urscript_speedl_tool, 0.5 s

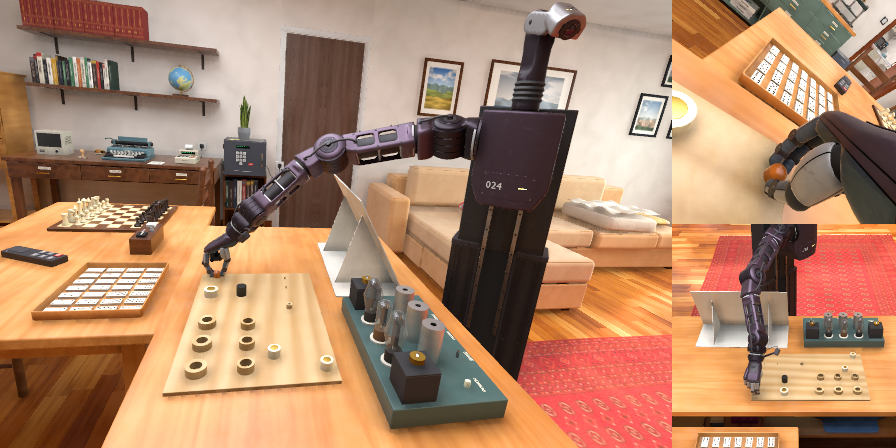R -293 437 926, 1 100 0, -100 1 -1, 12, tips 12 26 104, 21 50 106, 6 50 105, -8 34 52, -17 33 48. Base. Camera 1259, 2 28 96, 100 -8 0

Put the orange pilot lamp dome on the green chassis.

speedl(in_tool([0.000, -0.001, -0.044, 0.00, 0.00, 0.00]), a=5)
rq_move(255)
set_thumb([0.002, 0.003, 0.000])
set_index([-0.001, -0.001, -0.002])
set_middle([0.000, 0.000, 0.000])
set_ring([0.000, 0.000, -0.004])
set_little([-0.001, 0.002, -0.007])
set_base([0.000, 0.000, 0.000])
